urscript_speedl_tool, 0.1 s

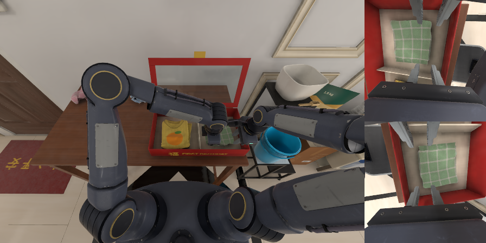R 250 567 309, -12 98 17, 1 -17 99, 30. L 136 568 309, 12 98 17, 0 17 -99, 30. Base. Head 0 54. Camera 650, 0 81 58, 100 0 0

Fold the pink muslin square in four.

speedl(in_tool([0.007, 0.010, -0.052, 0.00, 0.00, 0.00]), a=5) # right
rq_move(186) # right
speedl(in_tool([0.000, -0.008, -0.049, 0.00, 0.00, 0.00]), a=5) # left
rq_move(186) # left
set_base([0.000, 0.000, 0.00])
set_head([0.00, 0.00])
